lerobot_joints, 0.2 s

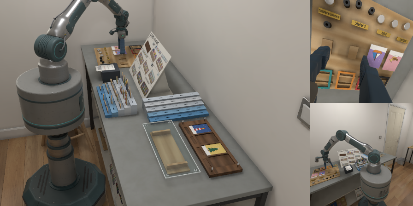R joints -55 51 78 10 44 41, 404 578 87, -3 16 -99, -12 98 16, 77. Torso joints 194. Base. Camera 351 -1638 974, 12 85 -52, 99 -12 3
{"j1.pos": -54.8, "j2.pos": 51.4, "j3.pos": 78.1, "j4.pos": 9.7, "j5.pos": 44.2, "j6.pos": 41.3, "grip.pos": 85, "t1.pos": 194.4, "forward.pos": 0.0, "left.pos": 0.0, "turn_left.pos": 0.0}

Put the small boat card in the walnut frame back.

{"j1.pos": -58.1, "j2.pos": 58.8, "j3.pos": 64.0, "j4.pos": 8.6, "j5.pos": 49.5, "j6.pos": 46.4, "grip.pos": 85, "t1.pos": 194.4, "forward.pos": 0.0, "left.pos": 0.1, "turn_left.pos": 0.0}
